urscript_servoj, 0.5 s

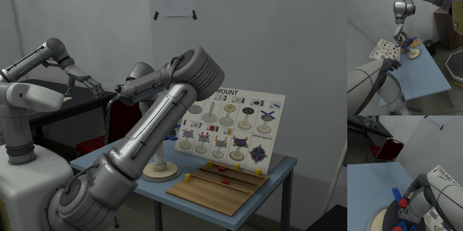R joints 129 46 -97 117 89 -52 73, 557 78 183, 0 0 -100, 85 52 0, 17, tips 15 27 134, 17 75 135, 7 47 80, -11 43 71. L joints 81 99 -47 95 136 -91 -39, 509 449 235, 0 0 -100, -36 93 0, 104, tips 6 35 118, 25 -136 118, 7 -137 118, -12 -138 114. Torso joints 474. Base. Camera -252 -830 611, 68 66 -31, 68 -73 -5
servoj([2.2446, 0.8079, -1.6857, 2.0472, 1.5520, -0.9015, 1.2690]) # right
rq_move(213) # right
set_thumb([0.015, 0.027, 0.134]) # right
set_index([0.017, 0.075, 0.135]) # right
set_middle([0.007, 0.047, 0.080]) # right
set_ring([-0.011, 0.043, 0.071]) # right
servoj([1.4092, 1.7243, -0.8202, 1.6547, 2.3803, -1.5803, -0.6830]) # left
rq_move(0) # left
set_thumb([0.006, 0.035, 0.118]) # left
set_index([0.025, -0.136, 0.118]) # left
set_middle([0.007, -0.137, 0.118]) # left
set_ring([-0.012, -0.138, 0.114]) # left
set_torso([0.474])
set_base([0.000, 0.000, 0.0000])

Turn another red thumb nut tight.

servoj([2.2441, 0.8083, -1.6856, 2.0470, 1.5522, -0.9013, 1.2707]) # right
rq_move(230) # right
set_thumb([0.016, 0.032, 0.134]) # right
set_index([0.017, 0.068, 0.136]) # right
servoj([1.4097, 1.7235, -0.8202, 1.6547, 2.3798, -1.5806, -0.6825]) # left
set_thumb([0.006, 0.035, 0.117]) # left
set_base([0.000, 0.000, -0.0003])
